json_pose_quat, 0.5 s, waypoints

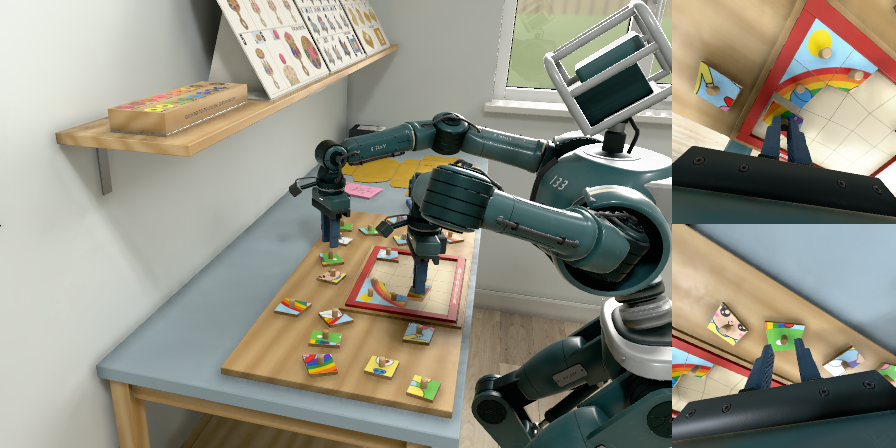R 596 -55 852, -1 1 -100, 68 -73 -2, 30. L 362 106 849, 0 -1 -100, 30 -95 1, 10. Base. Camera 262 1169 1409, 24 -90 -38, -97 -26 2
{"right": {"position": [0.596, -0.055, 0.852], "rotation": [0.007, -0.931, -0.364, 0.002], "gripper": 0.030}, "left": {"position": [0.362, 0.106, 0.849], "rotation": [0.003, 0.988, 0.154, 0.002], "gripper": 0.010}, "base": [0.000, 0.000, 0.000]}

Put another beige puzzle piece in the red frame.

{"right": {"position": [0.597, -0.055, 0.849], "rotation": [0.006, -0.930, -0.368, 0.003]}, "left": {"position": [0.362, 0.105, 0.836], "rotation": [0.002, 0.988, 0.154, 0.001], "gripper": 0.000}}
